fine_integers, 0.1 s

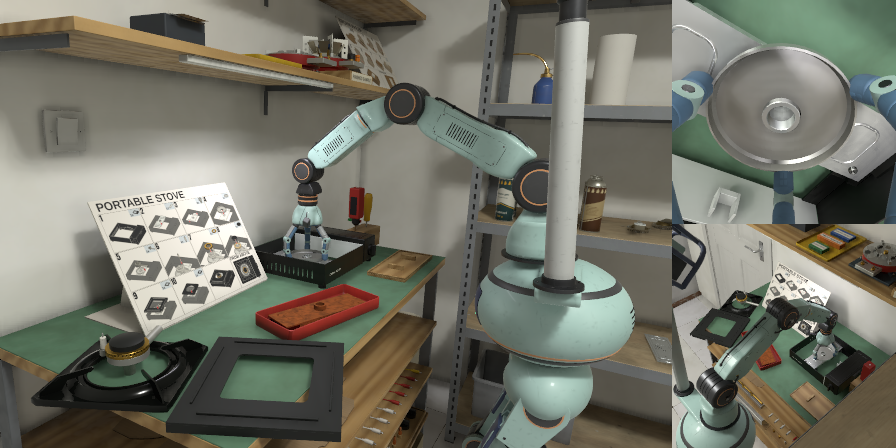R 616 -1 54, 0 -1 -100, 100 -1 0, 103, tips 0 -62 147, 50 29 147, -50 28 147. Base. Camera -71 1145 443, 45 -87 -22, -88 -47 4
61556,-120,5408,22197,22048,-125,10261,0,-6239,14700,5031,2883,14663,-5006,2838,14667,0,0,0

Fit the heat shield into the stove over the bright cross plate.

61557,-120,4808,22191,22047,-120,8766,0,-4390,14682,2730,1540,14429,-2662,1541,14440,0,-7,-2
